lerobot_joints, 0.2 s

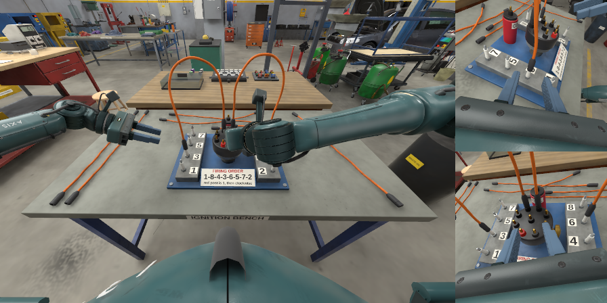R joints 102 31 -102 129 -145 77 95, 478 -28 197, 82 23 -53, 27 -96 0, 40. L joints 89 66 -97 88 -31 55 -77, 519 239 157, 21 -84 -50, -97 -25 2, 40. Torso joints 332. Base. Head 0 43. Camera 112 1 465, 73 0 -68, 0 -100 0
{"right_j1.pos": 102.4, "right_j2.pos": 30.7, "right_j3.pos": -102.2, "right_j4.pos": 128.8, "right_j5.pos": -144.8, "right_j6.pos": 76.7, "right_j7.pos": 94.8, "right_grip.pos": 36, "left_j1.pos": 88.8, "left_j2.pos": 66.4, "left_j3.pos": -96.8, "left_j4.pos": 88.1, "left_j5.pos": -31.2, "left_j6.pos": 55.2, "left_j7.pos": -76.9, "left_grip.pos": 36, "t1.pos": 331.6, "forward.pos": 0.0, "left.pos": 0.0, "turn_left.pos": 0.0, "pan.pos": 0.0, "tilt.pos": 43.0}

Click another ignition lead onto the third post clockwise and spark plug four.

{"right_j1.pos": 105.6, "right_j2.pos": 38.3, "right_j3.pos": -101.3, "right_j4.pos": 133.9, "right_j5.pos": -135.2, "right_j6.pos": 74.6, "right_j7.pos": 86.4, "right_grip.pos": 36, "left_j1.pos": 89.7, "left_j2.pos": 70.3, "left_j3.pos": -96.4, "left_j4.pos": 91.9, "left_j5.pos": -32.2, "left_j6.pos": 55.2, "left_j7.pos": -75.3, "left_grip.pos": 36, "t1.pos": 331.4, "forward.pos": 0.1, "left.pos": 0.2, "turn_left.pos": 0.0, "pan.pos": -0.1, "tilt.pos": 42.9}
